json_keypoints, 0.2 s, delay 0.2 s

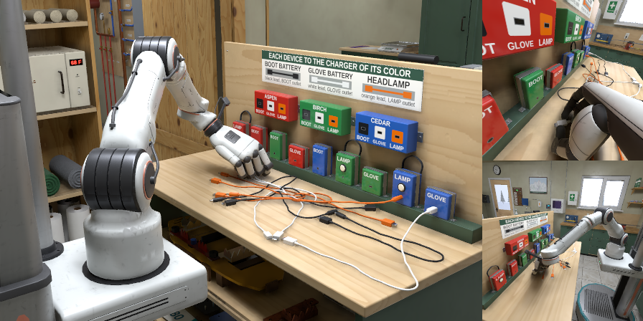R 673 379 -1, 44 7 -90, 19 -98 1, 8, tips 26 45 154, 26 86 156, 9 61 96, -14 57 86, -30 57 77. Base. Camera -333 -960 570, 55 78 -30, 81 -58 -2
{"arm": {"points": [620.2, 370.8, 106.8, 670.3, 392.8, -0.9, 675.5, 365.7, -0.5], "thumb": [25.8, 44.5, 153.9], "index": [25.8, 85.6, 155.8], "middle": [9.3, 61.3, 95.5], "ring": [-13.5, 56.9, 86.0], "little": [-30.2, 57.2, 77.5]}, "base": [0.0, 0.0, 0.000]}

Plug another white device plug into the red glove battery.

{"arm": {"points": [615.4, 372.2, 104.4, 666.2, 392.3, -3.3, 670.4, 365.0, -2.9], "thumb": [26.2, 44.4, 153.9], "index": [25.8, 84.6, 155.8], "middle": [9.3, 61.3, 95.2], "ring": [-13.6, 56.9, 86.0], "little": [-30.3, 57.2, 77.7]}}
